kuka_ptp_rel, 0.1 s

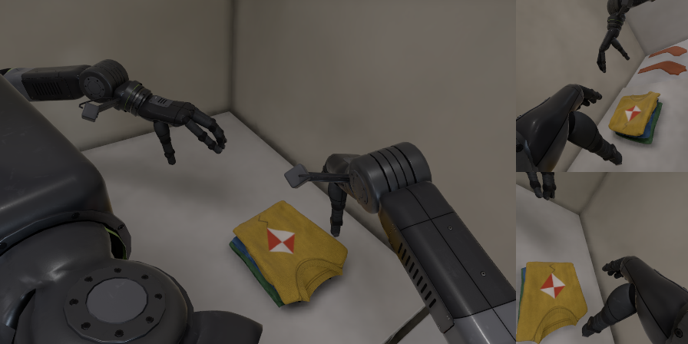R joints 71 65 -67 126 69 -55 20, 428 -170 268, 16 8 -98, 72 67 17, 96, tips 15 -12 123, 21 106 124, 4 106 125, -13 107 121, -28 104 102. L joints 23 67 -31 138 75 -36 -1, 343 115 253, 22 -43 -88, -49 73 -48, 96, tips 15 12 123, 22 -105 124, 4 -107 125, -13 -107 122, -27 -101 104. Torso joints 340. Base. Camera 2 -344 682, 59 49 -64, 68 -72 8

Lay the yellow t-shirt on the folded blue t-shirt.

END
